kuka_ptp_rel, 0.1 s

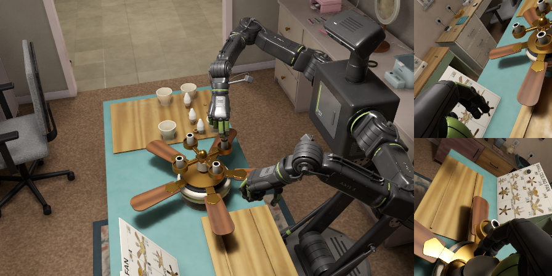R joints 113 45 -107 106 118 -50 -21, 433 -89 273, 0 -1 -100, 28 96 -1, 26, tips 15 25 124, 24 66 125, 7 66 126, -9 41 57, -21 40 52. L joints 118 77 -92 102 107 -76 -7, 432 345 368, 0 -1 -100, -82 57 0, 49, tips 15 -15 124, 24 -78 125, 6 -79 126, -9 -40 66, -22 -39 60. Torso joints 460. Base. Camera 709 1088 1220, -14 -77 -63, -98 21 -4

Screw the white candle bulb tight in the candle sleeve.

R: PTP_REL {A1 4.19, A2 -0.70, A3 -4.51, A4 3.02, A5 -6.28, A6 3.12, A7 13.61}
R: GRIP(11.0)
R: SET_thumb({thumb_x 0.0, thumb_y -1.9, thumb_z 2.0})
R: SET_index({index_x 0.6, index_y 1.9, index_z 1.0})
R: SET_middle({middle_x -0.5, middle_y 1.9, middle_z 1.2})
L: GRIP(48.6)
